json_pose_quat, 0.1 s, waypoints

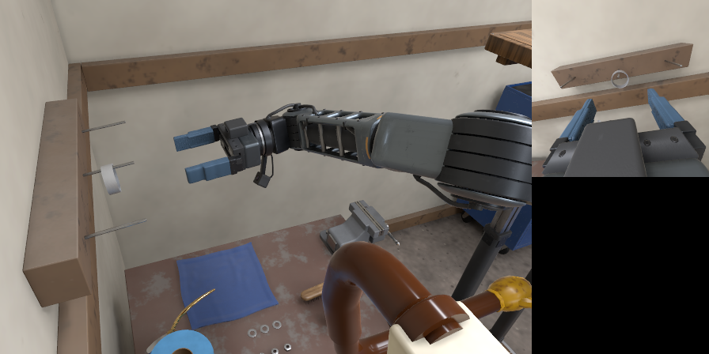R 971 -321 543, 100 0 -10, 0 -100 1, 94. Camera 1061 258 928, -31 -74 -60, -93 37 3
{"arm": {"position": [0.971, -0.321, 0.543], "rotation": [0.003, 0.740, 0.001, 0.672], "gripper": 0.094}}

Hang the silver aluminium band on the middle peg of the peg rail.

{"done": true}
